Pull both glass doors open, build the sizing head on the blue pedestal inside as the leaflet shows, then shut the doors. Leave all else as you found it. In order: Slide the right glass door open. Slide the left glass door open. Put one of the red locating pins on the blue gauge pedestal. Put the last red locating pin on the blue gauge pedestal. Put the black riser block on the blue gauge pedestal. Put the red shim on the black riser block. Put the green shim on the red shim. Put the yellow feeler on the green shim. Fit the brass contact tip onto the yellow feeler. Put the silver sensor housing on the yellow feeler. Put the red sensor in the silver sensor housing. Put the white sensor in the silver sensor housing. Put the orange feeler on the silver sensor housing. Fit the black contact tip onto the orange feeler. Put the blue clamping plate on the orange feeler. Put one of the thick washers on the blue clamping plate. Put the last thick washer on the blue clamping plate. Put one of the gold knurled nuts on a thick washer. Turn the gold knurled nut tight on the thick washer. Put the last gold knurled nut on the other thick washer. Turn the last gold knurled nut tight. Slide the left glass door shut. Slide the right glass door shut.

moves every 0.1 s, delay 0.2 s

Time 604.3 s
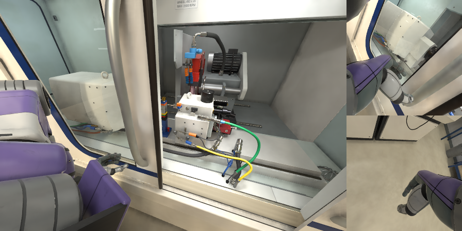C531 R584704181468588464591539516014t514527625i515567625m506544574r490540566e532604158 L447602325566538564571495430052t515487624i521419625m504419625r487419622e409528311 E537531

B502480510
B502477511
B503474512
B503471513
B503469514
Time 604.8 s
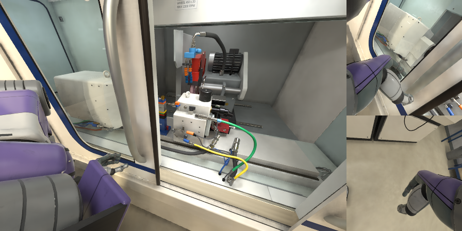C531 R584704181468588464591539516014t514527625i515567625m506544574r490540566e532604158 L447602325566538564571495430052t515487624i521419625m504419625r487419622e410528310 E537531

B503467516
B504466517
B504463518
B504462518
B504461518
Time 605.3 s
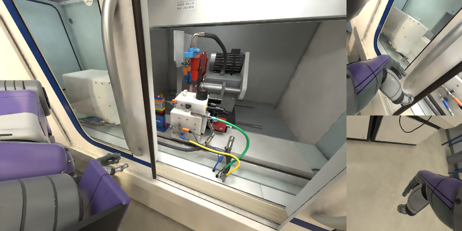C531 R584704181468588464591539516014t514527625i515567625m506544574r490540566e533604158 L447602325566538564571495430052t515487624i521419625m504419625r487419622e410528310 E537531

B505460519
B505459520
B504459519
B504458520
B505457520
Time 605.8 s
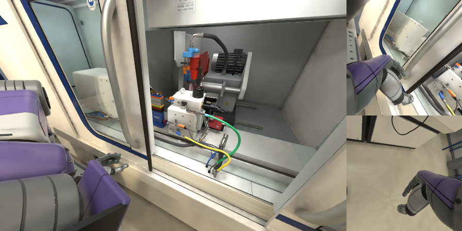C531 R583704181468588464590539516014t514527625i515567625m506544574r490540566e533604158 L446601325566538564571495430052t515487624i521419625m504419625r487419622e410528310 E537531

B505458520
L501500500 B504460519
B504460519
B504461519
B504462518
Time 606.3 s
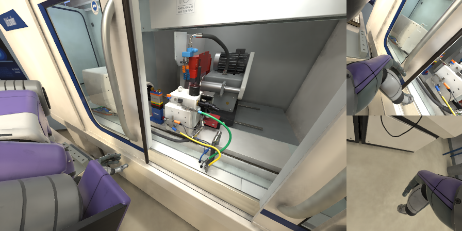C531 R583704181468588464590539516014t514527625i515567625m506544574r490540566e533604158 L446602325566538564571495430052t515487624i521419625m504419625r487419622e409528310 E537531

B504464517
B504465516
B504468515
B503470514
B503472514
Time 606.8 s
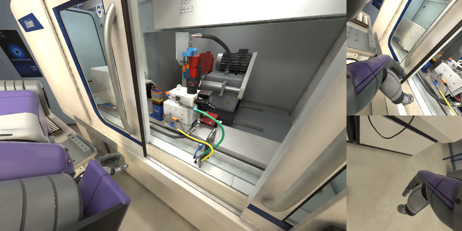C531 R583704181468588464590539516014t514527625i515567625m506544574r490540566e532604158 L446602325566538564571495430052t515487624i521419625m504419625r487419622e409528310 E537531

B503475513
B502477511
B502480509
B502483508
B501487507
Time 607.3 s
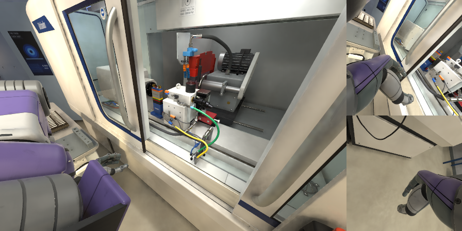C531 R583704181468588464590539516014t514527625i515567625m506544574r490540566e531604158 L446602325566538564571495430052t515487624i521419625m504419625r487419622e409528311 E537531

B501489505
B501493503
B500496502
B497498503
B490497511
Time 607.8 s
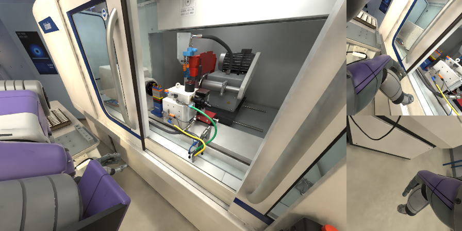C531 R583704181468588464590539516014t514527625i515567625m506544574r490540566e530604159 L446601325566538565571495430052t515487624i521419625m504419625r487419622e408528312 E537531

B478494523
B466490536
B456486546
B447483555
B440481562
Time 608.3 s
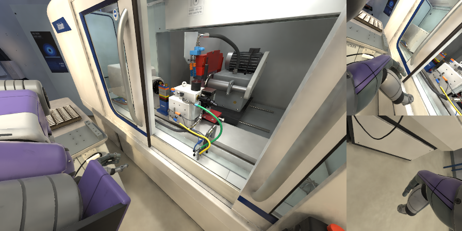C532 R583704181468588464590539516014t514527625i515567625m506544574r490540566e531604156 L446602325566538564571495430052t515487624i521419625m504419625r487419622e406528307 E537531

B437479567
B434478570
B435478570
B438479566
B442481562
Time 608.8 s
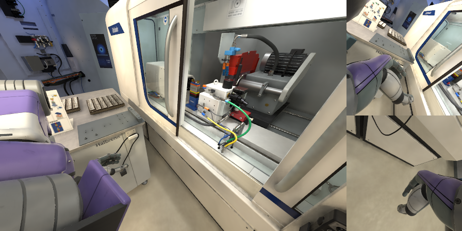C531 R584704181468588464591539516014t514527625i515567625m506544574r490540566e531604157 L447602325567538564571495430052t515487624i521419625m504419625r487419622e406528306 E537531

B448483555
B456486546
B466490535
B479494522
B491498511
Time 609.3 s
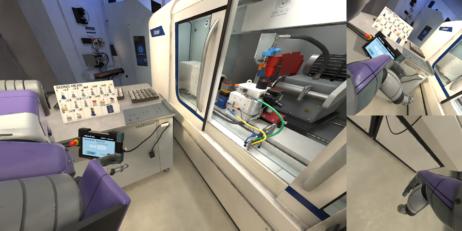C531 R584704182468588465591539516014t514527625i515567625m506544574r490540566e531604159 L447601325567538564571495430052t515487624i521419625m504419625r487419622e408528310 E537531

B500501505
B504505505
B506509509
B508513514
B511517519
